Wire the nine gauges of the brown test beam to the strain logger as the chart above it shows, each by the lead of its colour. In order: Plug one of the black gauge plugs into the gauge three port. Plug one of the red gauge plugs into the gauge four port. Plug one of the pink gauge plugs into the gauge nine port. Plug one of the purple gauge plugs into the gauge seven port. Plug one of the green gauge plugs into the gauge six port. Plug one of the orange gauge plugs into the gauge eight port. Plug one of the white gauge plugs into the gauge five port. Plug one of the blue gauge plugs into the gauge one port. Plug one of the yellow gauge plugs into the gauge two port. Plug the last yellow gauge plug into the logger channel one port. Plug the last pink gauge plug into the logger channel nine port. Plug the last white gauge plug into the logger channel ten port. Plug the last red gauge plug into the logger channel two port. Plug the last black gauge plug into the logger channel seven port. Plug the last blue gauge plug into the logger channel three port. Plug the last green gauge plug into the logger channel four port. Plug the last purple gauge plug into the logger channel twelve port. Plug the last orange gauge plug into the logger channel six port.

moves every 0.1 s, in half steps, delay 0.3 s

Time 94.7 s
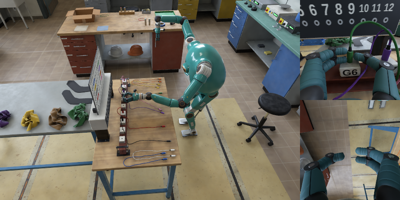C545 R522761755500600500505500400024t500479629i512520630m488520630e593715772 L437793553400501497497508600015t500517629i512485631m488485630e569800540

R500504498 L504502499
R501514492500512500500 L528500500i500501500
R504524484500528500500 L557496497
R507532477500544500500 L588494492m500501500e575514451
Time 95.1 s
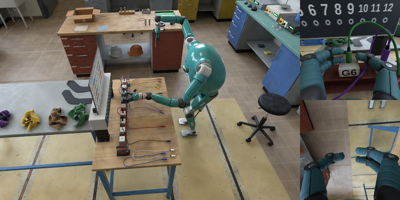C545 R522761755500600500505500400024t500479629i512520630m488520630e593715772 L438793553400501497497508600025t500521629i512479631m488478630e569800540

R505534474500554500500 L607490486501500496500m500502500
R505534476500558500500 L614488477503500480500
R505532478498560500500 L615486469505498464500m500502500e572418386
R505528480498560500500 L610488464505498450500
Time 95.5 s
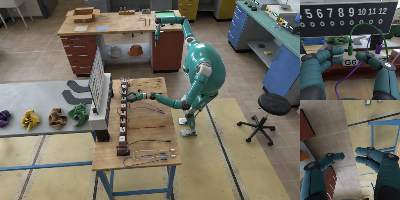C545 R523767751500600500480500402024t500479629i512520630m488520630e594715772 L452792552400501497497508600025t500521630i512480631m488478631e584802530

R505528480500560500500 L602490459506498440500
R504526482500560500500 L594492458504498438500
R504524484500560500500 L588494457504498438500e526342443
R504524484500560500500 L586496457504498436500
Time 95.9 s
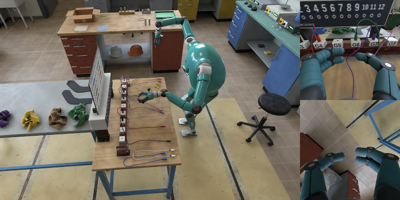C545 R524773746500600500439500421024t500479629i512520630m488520630e593715772 L478789546405530496498506600024t500521630i512480631m488480630e597779507

R502522484498558502500 L582498459506496436500
R502520484498560502500 L582500459506496436500
R504520486500560500500 L582504459506496438500
R504520486500560500500 L584508457504496438500
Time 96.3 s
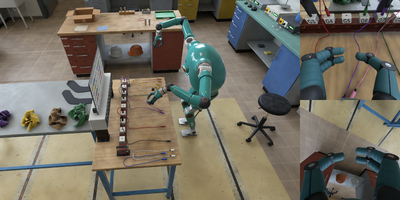C545 R525779742500600501410500456024t500479629i512520630m488520630e593715772 L498789537429570496499504600024t500521630i512480631m488480630e602748498

R504520486500558500500 L586510457504496438500
R504518486500558500500 L582510460506496442500
R502518486498560500500 L572510463505496450500
R502518488498560500500 L561508470503498466500e506492501
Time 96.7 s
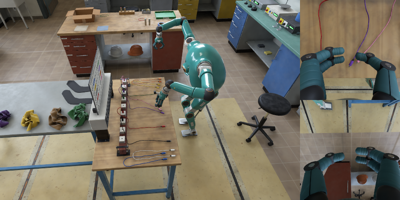C545 R526783739500600501400500501024t500479629i512520630m488520630e591716772 L517792528468595498497501600024t500521630i512480631m488480630e604733498

R504516488500558500500 L548506476500498484500e525500497
R504516488500558502500 L530504484e523504497
R504516488500558502500 L511502493500500498500e508502499
R504518488500558500500
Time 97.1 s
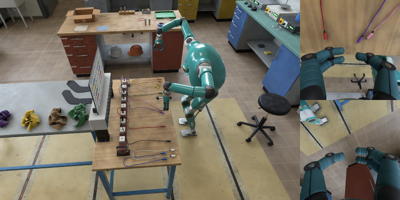C545 R526787737501600500408500539024t500479629i512520630m488520630e590717772 L531794522497600500495500600024t500521630i512480631m488480630e604731499

R502520488498560500500
R501520490498560500500 L500500500
R503520490500558500500
R503522492500556500500
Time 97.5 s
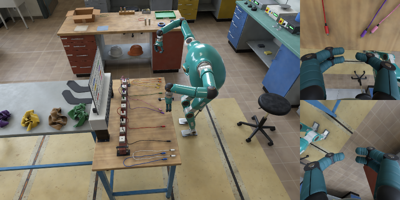C545 R527791734500600501439500579024t500479629i512520630m488520630e589718772 L535794520499600500495500600024t500521630i512480631m488480630e607732498

R501524494500548500500
R501530494500534500500
R501532496500520500500
R500520498
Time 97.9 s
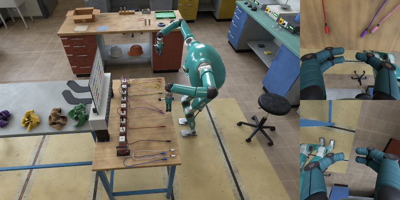C545 R527796732500600500478500598024t500479629i512520630m488520630e587720773 L535794520500600500495500600024t500521630i512480631m488480630e607731498

R500506498
hold
R500500500500500500500
hold
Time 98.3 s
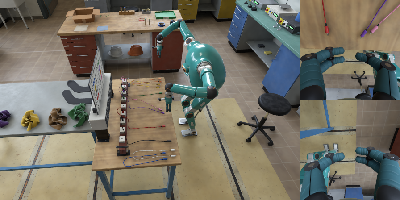C545 R527801731501600501491500600024t500479629i512520630m488520630e585721773 L535794520500600500495500600024t500521630i512480631m488480630e607732498

hold
B500501500
B500503500
B500507500
B500512500
B500516500
B500519501
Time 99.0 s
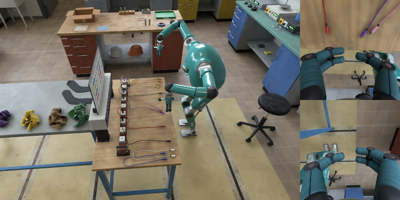C545 R528801730501600500491500600024t500479629i512520630m488520630e585721771 L535794519500600500495500600024t500521630i512480631m488480630e607731497

B500523501
B501526501
B501528500
B500531500
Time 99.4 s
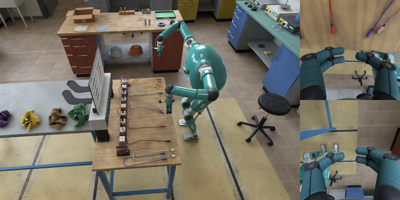C545 R528801723501600500491500600024t500479629i512520630m488520630e586721763 L536794511500600500495500600024t500521630i512480631m488480630e608731488

B500533501
R502500500 B500534501
B501536501
B501537501
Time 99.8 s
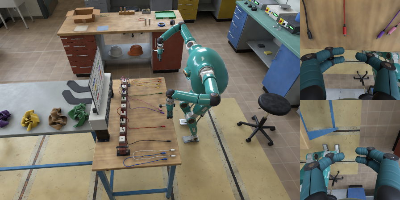C545 R528801709501600501491500600024t500479629i512520630m488520630e586721749 L537794498500600500495500600024t500521630i512480631m488480630e609731475

B500538501
B500537501
B500537501
B501536501
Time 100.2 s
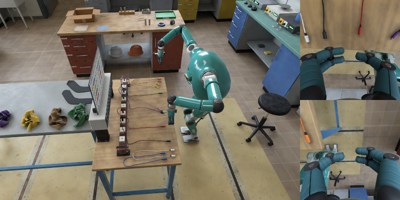C545 R529801695501600501490500600024t500479629i512520630m488520630e586721737 L538794484500600500494500600024t500521630i512480631m488480630e610731463

B501534500
B500532500
B500531501
B500528501
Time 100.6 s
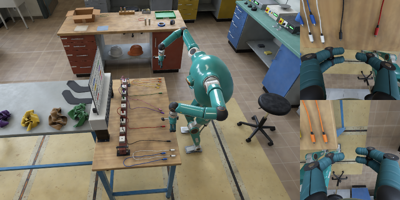C545 R530801676501600501490499600024t500479629i512520630m488520630e587721717 L539794465499600500494500600024t500521630i512480631m488480630e611732443

B501525501
B501522500
B500518500
B500515500
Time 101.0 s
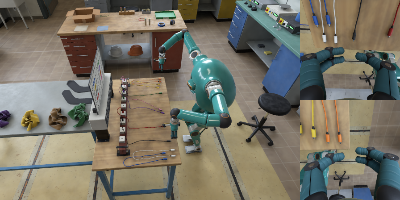C545 R530801663501600501490499599024t500479629i512520630m488520630e588721704 L540794452500600500494500600024t500521630i512480631m488480630e612732430

B500511501
B500507500
hold
hold
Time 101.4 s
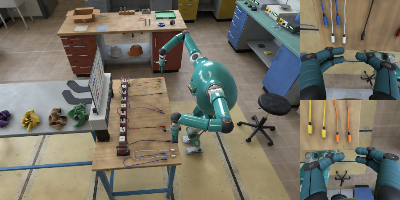C545 R531801655501600501490499599024t500479629i512520630m488520630e588721697 L541794444500600500494500600024t500521630i512480631m488480630e613732423

hold
hold
hold
R494514503
